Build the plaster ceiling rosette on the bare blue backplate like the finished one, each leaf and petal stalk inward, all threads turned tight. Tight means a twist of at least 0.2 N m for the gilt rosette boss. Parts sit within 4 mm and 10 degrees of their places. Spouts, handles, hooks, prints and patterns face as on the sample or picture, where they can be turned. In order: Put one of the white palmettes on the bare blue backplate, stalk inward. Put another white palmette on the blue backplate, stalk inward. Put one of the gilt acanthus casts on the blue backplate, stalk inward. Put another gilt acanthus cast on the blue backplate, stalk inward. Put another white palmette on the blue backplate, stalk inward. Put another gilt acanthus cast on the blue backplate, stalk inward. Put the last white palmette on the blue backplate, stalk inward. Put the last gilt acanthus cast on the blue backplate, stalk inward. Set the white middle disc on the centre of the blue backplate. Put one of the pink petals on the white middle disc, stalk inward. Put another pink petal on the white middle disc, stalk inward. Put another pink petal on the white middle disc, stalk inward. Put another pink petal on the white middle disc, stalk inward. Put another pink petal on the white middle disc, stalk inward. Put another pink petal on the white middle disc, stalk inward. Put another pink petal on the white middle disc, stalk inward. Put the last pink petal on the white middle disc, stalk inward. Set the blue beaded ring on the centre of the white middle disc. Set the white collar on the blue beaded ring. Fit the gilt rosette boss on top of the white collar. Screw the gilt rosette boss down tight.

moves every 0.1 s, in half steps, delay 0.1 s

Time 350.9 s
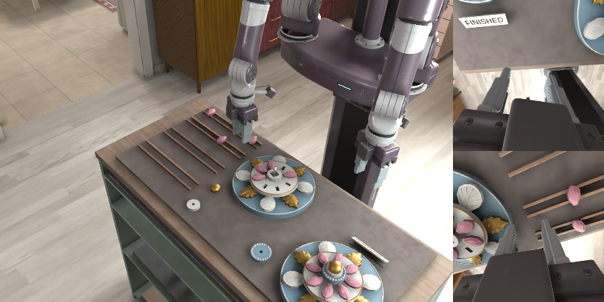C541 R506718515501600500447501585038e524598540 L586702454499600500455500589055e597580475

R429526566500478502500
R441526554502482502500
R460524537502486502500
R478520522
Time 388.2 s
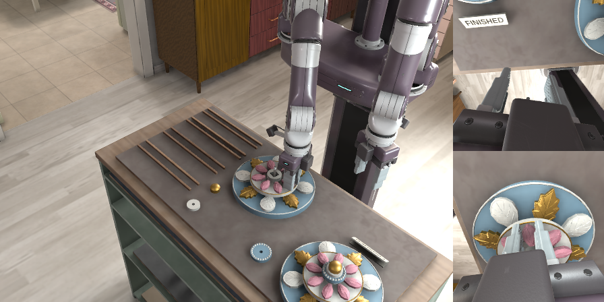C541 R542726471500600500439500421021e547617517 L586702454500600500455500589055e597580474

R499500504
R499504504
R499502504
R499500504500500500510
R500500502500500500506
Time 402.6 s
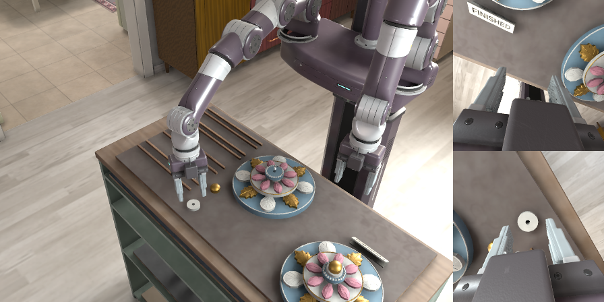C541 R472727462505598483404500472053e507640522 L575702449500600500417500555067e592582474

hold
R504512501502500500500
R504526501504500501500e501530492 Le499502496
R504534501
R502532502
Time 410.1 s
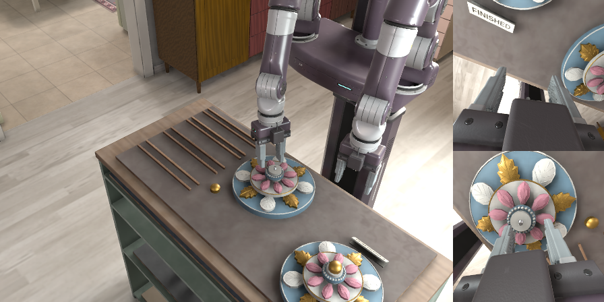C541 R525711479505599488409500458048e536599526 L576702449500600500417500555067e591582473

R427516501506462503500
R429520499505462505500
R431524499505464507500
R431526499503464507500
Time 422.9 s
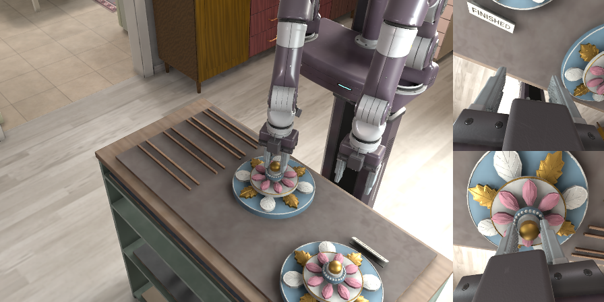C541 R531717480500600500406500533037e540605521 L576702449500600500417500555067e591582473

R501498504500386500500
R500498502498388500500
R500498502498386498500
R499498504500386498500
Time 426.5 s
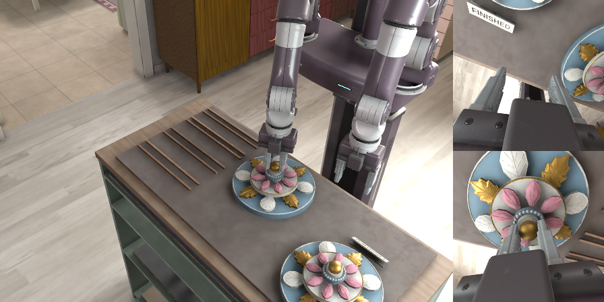C541 R531717480501600500409501542029e540605521 L575702449500600500417500555067e591582473

R502498502500608502500
R502498502502608502500
R502498502502608502500
R502498502502608502500
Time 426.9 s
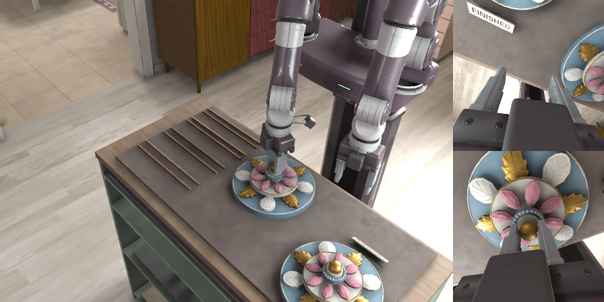C541 R531717480500600500466501594029e540605522 L575702449500600500417500555067e591582473

R502498502502608502500
R502496502500608500500
R502496502500608500500
R502496502500608500500
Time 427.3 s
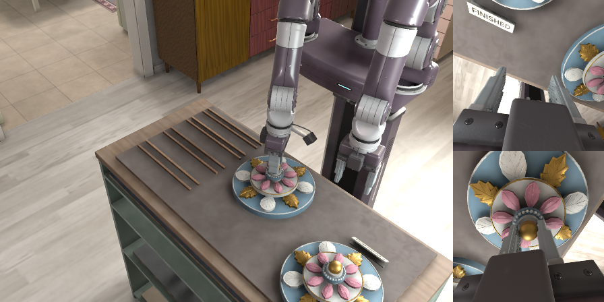C541 R531717480500600500543500590029e540605521 L575702449500600500417500555067e591582473

R502496502500610502500
R502496502500610502500
R502496502500600502500
R502496502500564502500
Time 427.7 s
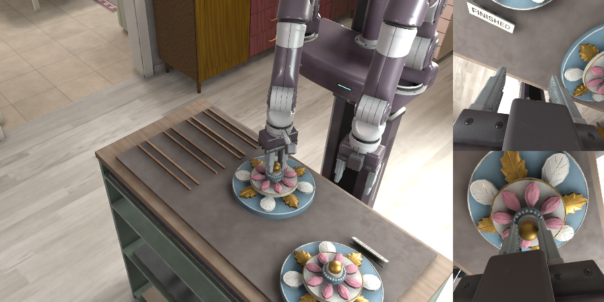C541 R531717480500600500595500532029e540605521 L575702449500600500417500555067e591582473

hold
hold
hold
R502496502500500500510
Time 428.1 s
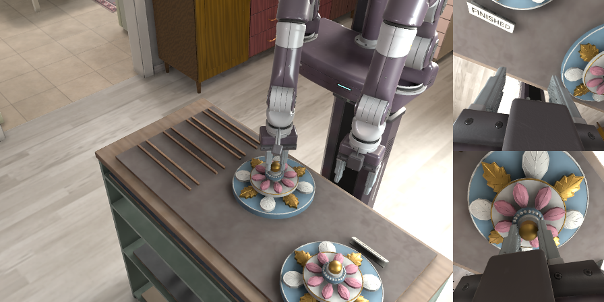C541 R531717480500600500600500504029e540605521 L575702449500600500417500555067e591582473

R502496502500500500508
hold
hold
R500500502500492502500
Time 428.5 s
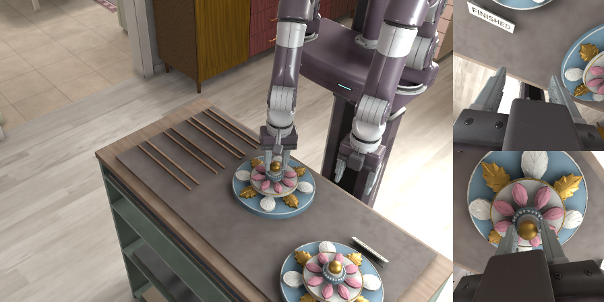C541 R531717480500600500600500504037e540605521 L576702449500600500417500555067e591582473

R498500502500476500500
R500500502500448500500
R500500502498416500500
R502498502500396498500
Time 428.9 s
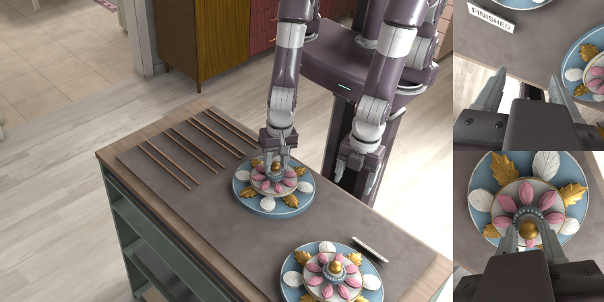C541 R531717479500600500595500530037e540605521 L575702449500600500417500555067e591582473

R499498504500388498500
R499498504500386498500
R499498504500386498500
R500498502498386498500
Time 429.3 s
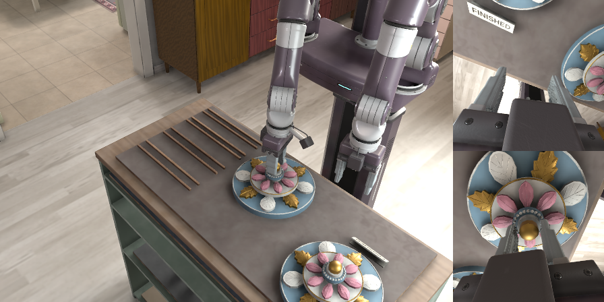C541 R531717480500600500543500590037e540605521 L576702449500600500417500555067e591582473

R500498502498386500500
R502498502500386500500
R502498502500386498500
R500500502500388498500
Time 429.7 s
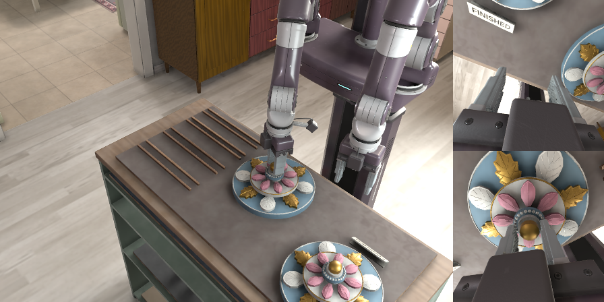C541 R531717479500600500462500592037e540605521 L576702449500600500417500555067e591582473

R499498504500386500500
R499498504500386500500
R502498502500386498500
R502498502500386498500
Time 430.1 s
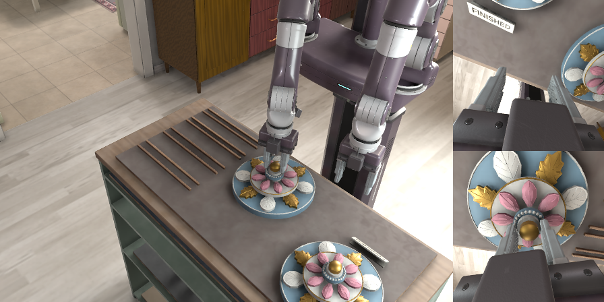C541 R531717480500600500406500534037e540605521 L575702449500600500417500555067e591582473

R500498502500386500500
R500498502500386500500
R499498504500386498500
R499498504500388498500
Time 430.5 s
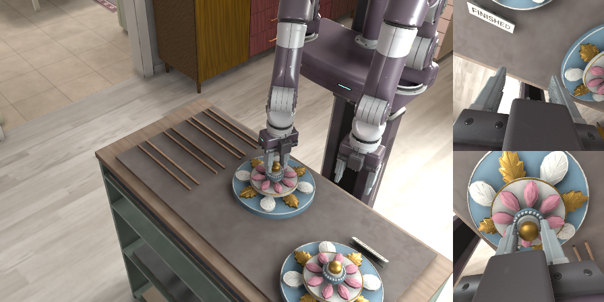C541 R531717479500600500412500453037e540605521 L576702449500600500417500555067e591582473

R500500502500388498500
R502498502498386500500
R502498502498386500500
R499498504500386500500
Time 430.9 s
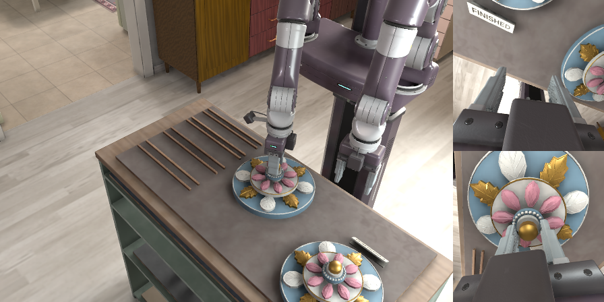C541 R531717479500600500475500403037e540605521 L575702449500600500417500555067e591582473

R499498504500388498500
R500498502500388498500
R500498502500386498500
R502498502500412500500
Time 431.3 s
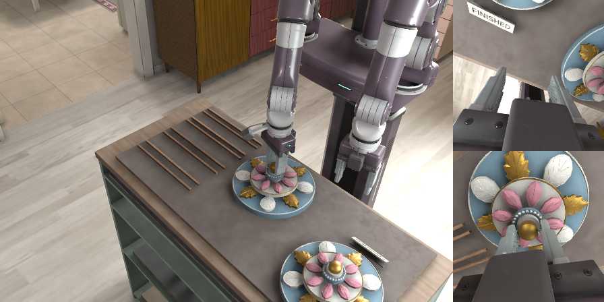C541 R531717479500600500554500416037e540605521 L575702449500600500417500555067e591582473

R502498502498456500500
hold
hold
R499498504500500500494
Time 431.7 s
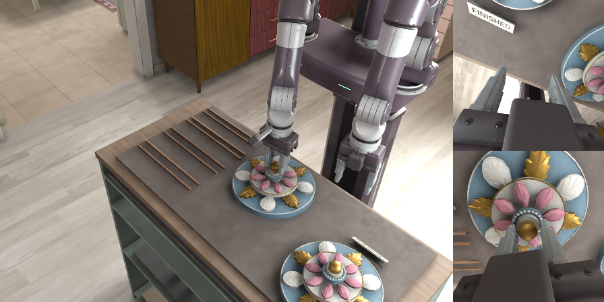C541 R531717479500600500577500436037e540605521 L576702449500600500417500555067e591582473

hold
R500500502500500500494
hold
hold
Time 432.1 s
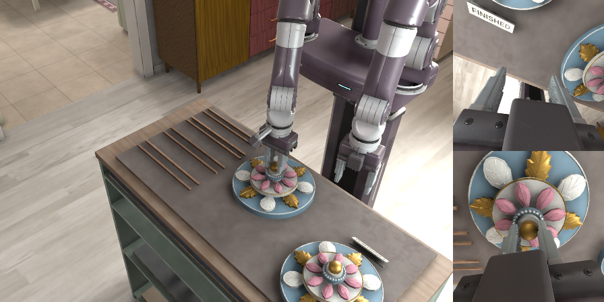C541 R531717480500600500577500436029e540605521 L575702449500600500417500555067e591582473

hold
R502500500500524500494
R502500500500566500500
R502500500500598502500
R502500500500608502500
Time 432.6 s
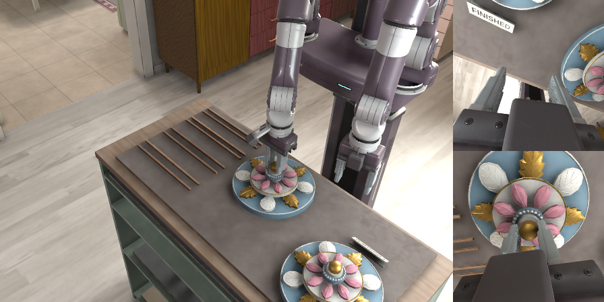C541 R531717480500600500562500422029e540605521 L575702449500600500417500555067e591582473

R502498500500610502500
R502498500500610502500
R502498500500610502500
R502498500500608502500
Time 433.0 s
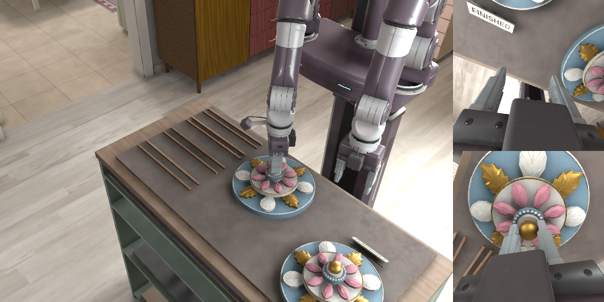C541 R531717480500600500488500401029e540605521 L575702449500600500417500555067e591582473

R502498500500610500500
R502498500500610500500
R502498500500610502500
R502498500500610502500
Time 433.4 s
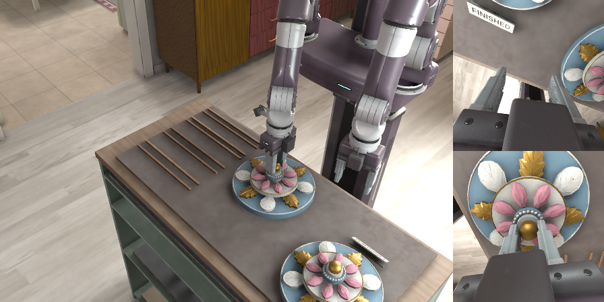C541 R531717480500600500421500439029e540605521 L575702449500600500417500555067e591582473

R502498500498610502500
R500498500498610502500
R500498500500608502500
R500498500500610502500
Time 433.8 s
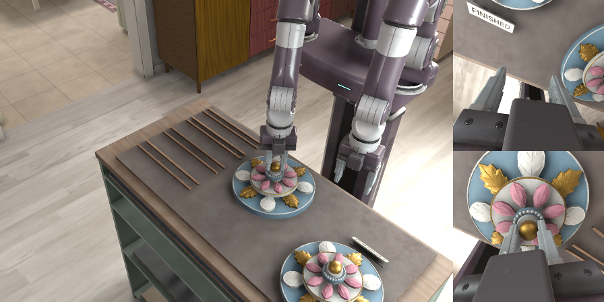C541 R531717480500600500401500513029e540605521 L575702449500600500417500555067e591582473

R500498500500608502500
R500498500499608504500
R500498500499610504500
R500498500500610502500
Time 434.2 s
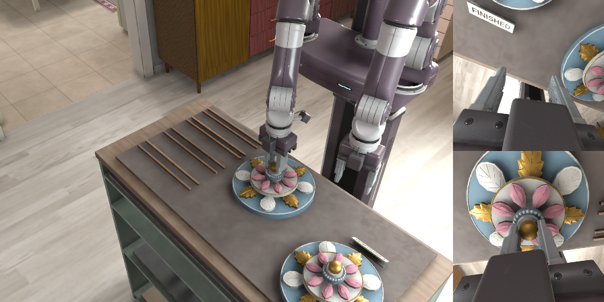C541 R531717480500600500440500580029e540605521 L575702449500600500417500555067e591582473

R500498500500608502500
R500498500500608502500
R500498500500608502500
R500498500500608502500
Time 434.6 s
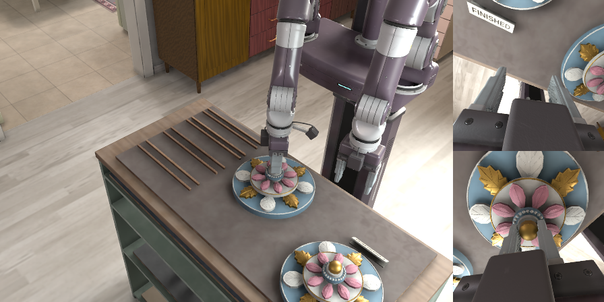C541 R531717480500600500515500599029e540605521 L575702449500600500417500555067e591582473

R500498500500608502500
R500498500500610500500
R500498500500608502500
R500498500500608502500
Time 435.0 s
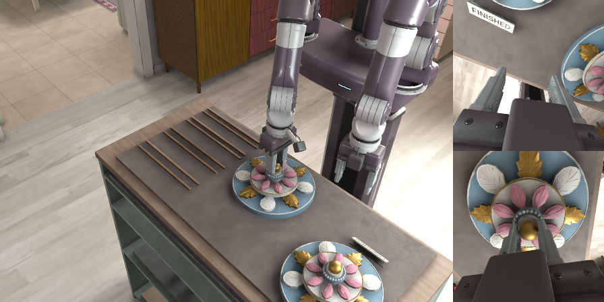C541 R531717480500600500581500558029e540605521 L575702449500600500417500555067e591582473

R500498500500584502500
R500496500500544502500
hold
hold
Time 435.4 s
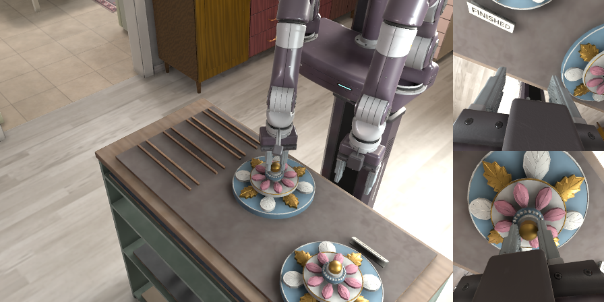C541 R531717480500600501600500504029e540605521 L575702449500600500417500555067e591582473

hold
R500496500498498500510
R500496500498498500508
R502498502
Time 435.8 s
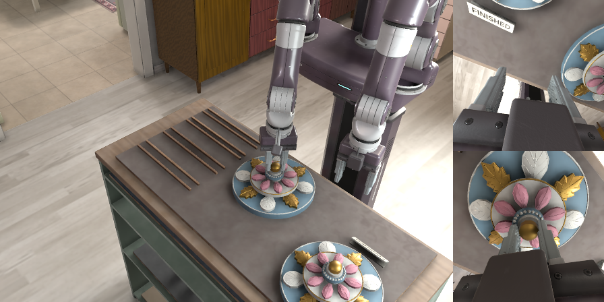C541 R531717479500600500600500504039e540605521 L575702449500600500417500555067e591582473

R501500504500500502500
R499500504500492502500
R499500504500476500500
R502500502500450500500
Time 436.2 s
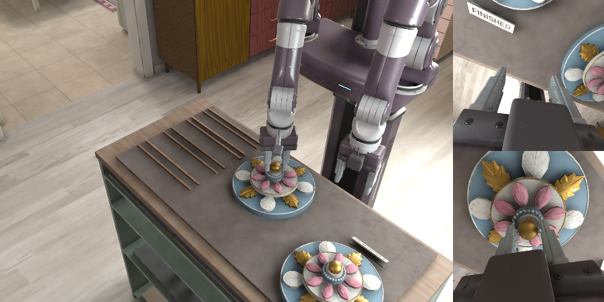C541 R531717479500600500600500506037e540605521 L576702449500600500417500555067e591582473

R502498502500416500500
R500498502500394498500
R499498504500388498500
R499498504500388498500
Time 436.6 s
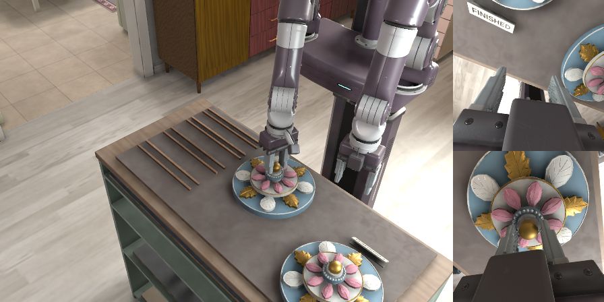C541 R531717479500600500582500557037e540605521 L576702449500600500417500555067e591582473

R500498502500386498500
R500498502500386498500
R502498502498386498500
R502498502498386498500
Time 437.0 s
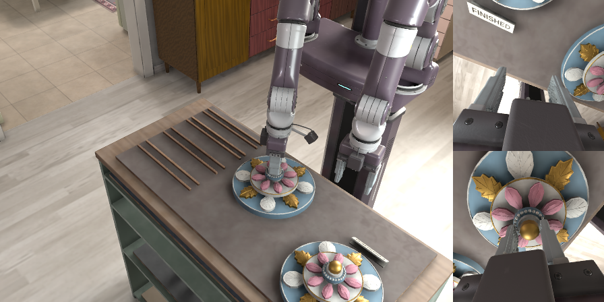C541 R531717479500600500513500599037e540605521 L576702449500600500417500555067e591582473

R499498504500388500500
R499498504500386500500
R500498502500386498500
R500500502500386498500
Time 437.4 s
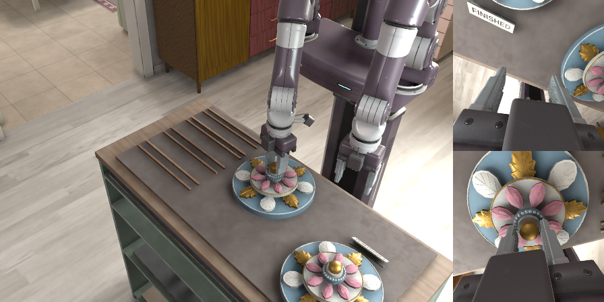C541 R531717479500600500436500577037e540605521 L576702449500600500417500555067e591582473

R500500502500386500500
R501498504500386500500
R501498504500386498500
R502498502500386498500
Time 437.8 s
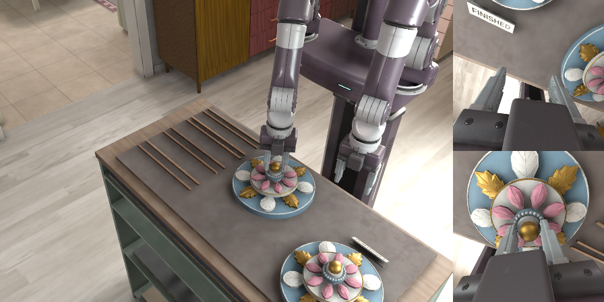C541 R531717479500600500400500504037e540605521 L575702449500600500417500555067e591582473

R500498502500386500500
R500498502498386500500
R500498502500388498500
R499498504500388498500
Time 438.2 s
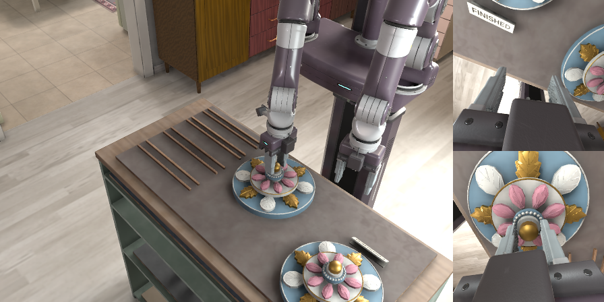C541 R531717479500600500430500429037e540605521 L576702449500600500417500555067e591582473

R499498504500386500500
R500498502498386500500
R502498502500386498500
R501498504500386498500
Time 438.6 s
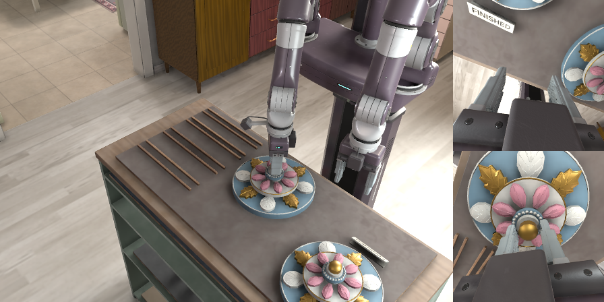C541 R531717479500600500505500400037e540605521 L575702449500600500417500555067e591582473

R500498502500386500500
R500498502498412500500
R500498502498456500500
hold
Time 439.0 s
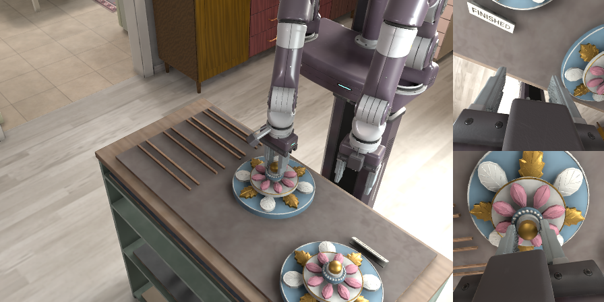C541 R531717479500600500573500432037e540605521 L576702449500600500417500555067e591582473

hold
R501500504500500500494
hold
hold
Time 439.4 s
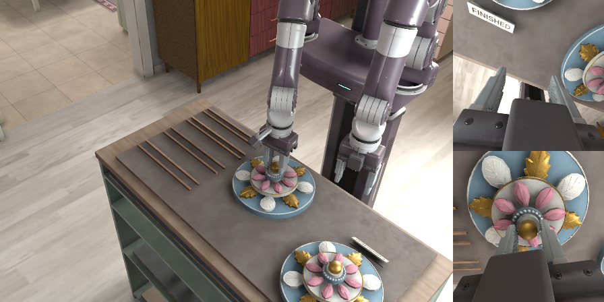C541 R531717479500600500577500436035e540605521 L576702449500600500417500555067e591582473

R502498502500502500494
hold
hold
R502498500500524500500
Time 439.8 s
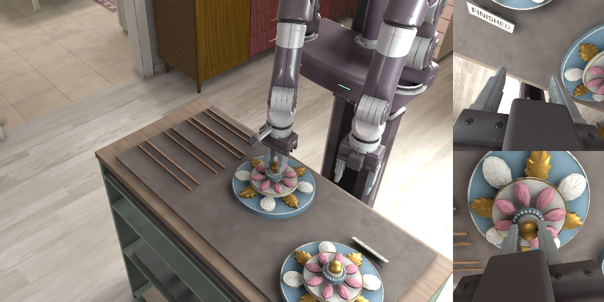C541 R531717480499600500577500436029e540605521 L575702449500600500417500555067e591582473

R502498500500566500494
R502498500500596500500
R502498500500608500500
R502498500500608502500
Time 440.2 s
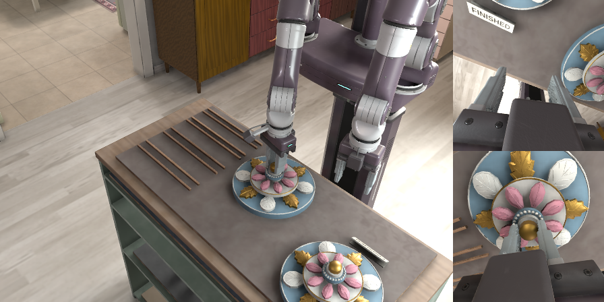C541 R531717480500600500545500411029e540605521 L575702449500600500417500555067e591582473

R502498500500608502500
R502498500500610502500
R502498500500610500500
R502498500500610500500
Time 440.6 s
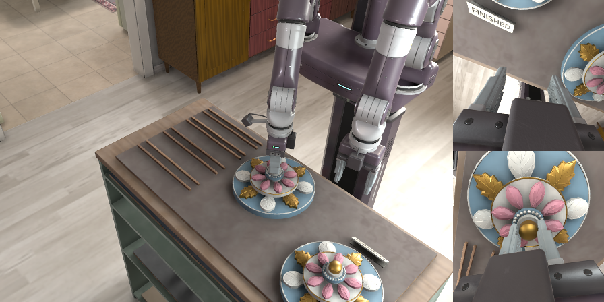C541 R530718480500600500469500405029e540605521 L575702449500600500417500555067e591582473

R502498500500610502500
R502498500500610502500
R502498500498610502500
R502498500498608502500
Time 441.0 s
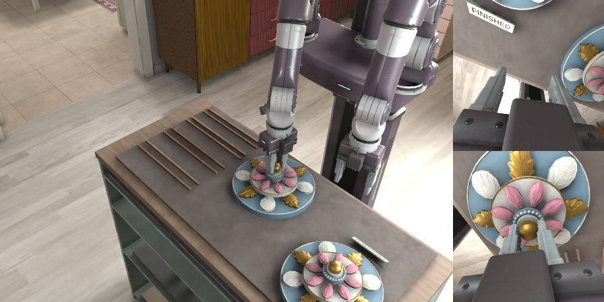C541 R531718480500600501410500456029e540605521 L575702449500600500417500555067e591582473

R502496500500610502500
R500496500500610502500
R500496500500610502500
R500496500499610504500
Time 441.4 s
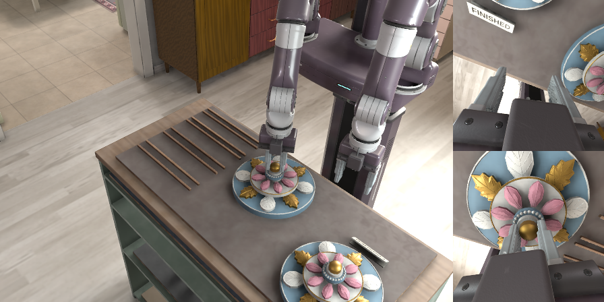C541 R531718480501600500405500532029e540605521 L575702449500600500417500555067e591582473

R500496500499608504500
R500496500500608502500
R500496500500608502500
R500496500500608502500
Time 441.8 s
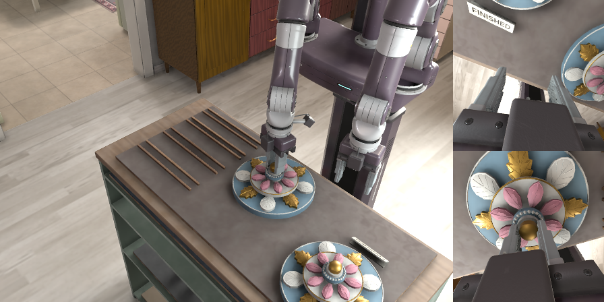C541 R531718480500600500457500590029e540605521 L575702449500600500417500555067e591582473

R500496500500608502500
R500496500500608502500
R500496500500608502500
R500496500500608502500
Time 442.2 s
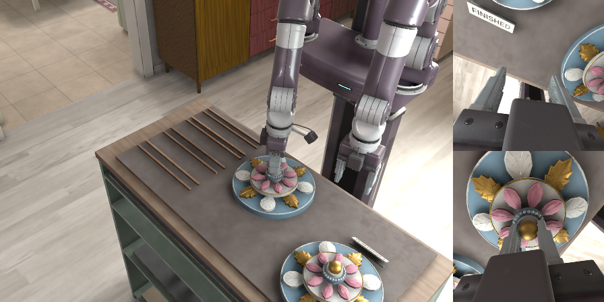C541 R531718480500600500534500594029e540605521 L575702449500600500417500555067e591582473

R500496500500608502500
R500496500500608502500
R500496500498608502500
R500496500498584502500
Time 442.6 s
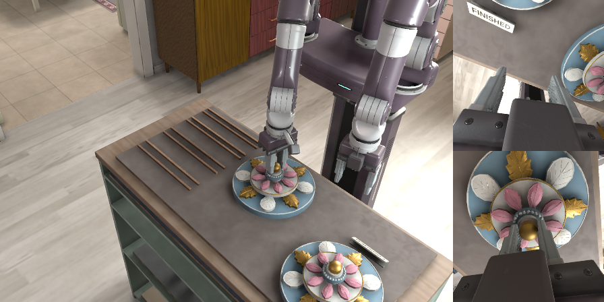C541 R531718480500600501591500542029e540605521 L575702449500600500417500555067e591582473

R502496500500542502500
hold
hold
hold
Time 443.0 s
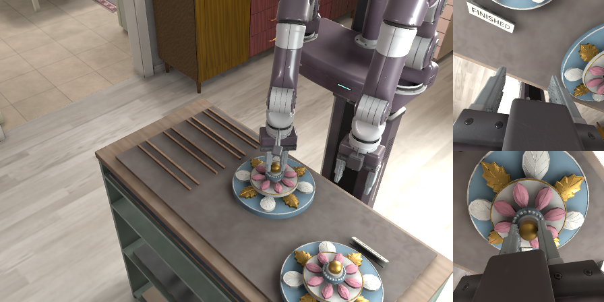C541 R531718480500600501600500504029e540605521 L575702449500600500417500555067e591582473

R500496500498500502510
R500496500498500502509
R501498504
hold
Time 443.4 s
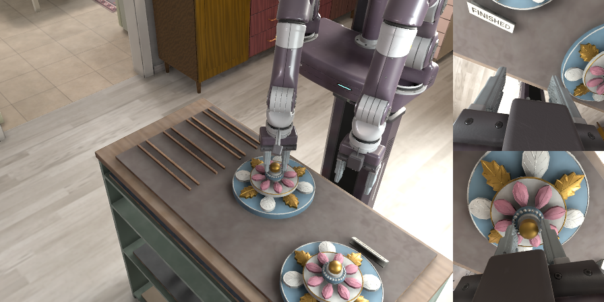C541 R531717479500600500600500504037e540605521 L576702449500600500417500555067e591582473

R499500504500490500500
R500500502500476500500
R500500502500450500500
R502500502500416498500
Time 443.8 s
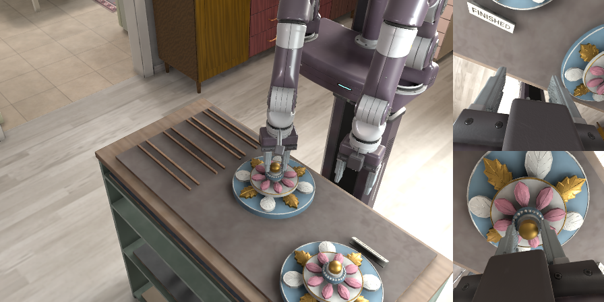C541 R531718479500600500599500512038e540605521 L575702449500600500417500555067e591582473

R501498504500394498500
R499498504500388500500
R500498502500386500500
R500498502500386498500
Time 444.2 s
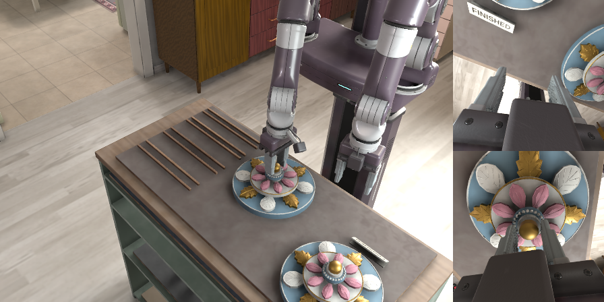C541 R531718479500600500568500573038e540605521 L576702449500600500417500555067e591582473

R500498502500386498500
R500498502500386498500
R501498504500386498500
R501498504500388498500
